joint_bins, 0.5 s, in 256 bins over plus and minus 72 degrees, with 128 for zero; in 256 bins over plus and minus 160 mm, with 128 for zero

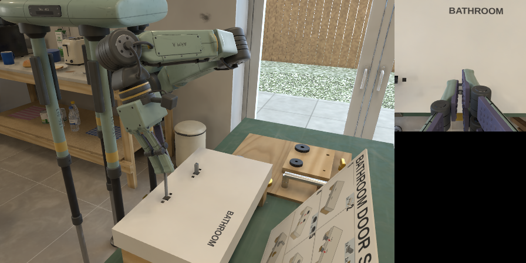R joints 15 116 80 101 84 101 -108, 471 -460 202, 37 -6 -93, -15 -99 0, 4. Torso joints 591. Base. Camera 710 -949 529, -29 86 -42, 95 32 -1

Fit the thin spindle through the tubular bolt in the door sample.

129 127 130 129 128 127 127 0 128 128 128 128
